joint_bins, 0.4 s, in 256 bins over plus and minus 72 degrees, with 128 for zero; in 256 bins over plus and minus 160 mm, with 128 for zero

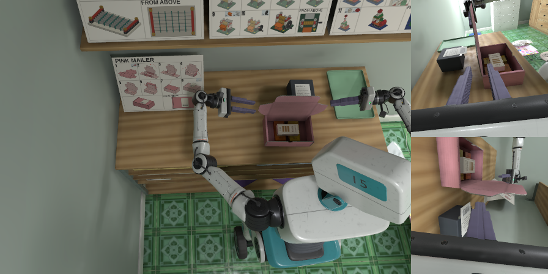R joints 56 62 -58 74 -34 74 -172, 522 -244 959, 13 94 -32, 15 30 94, 0. L joints 58 33 -41 53 -57 93 -85, 552 137 954, -13 -94 -31, -99 14 0, 34. Torso joints 322. Base. Camera -40 438 2203, 35 -5 -93, -13 -99 0

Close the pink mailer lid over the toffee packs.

132 128 120 126 133 128 194 0 128 128 128 128 128 128 128 68 127 128 128 128
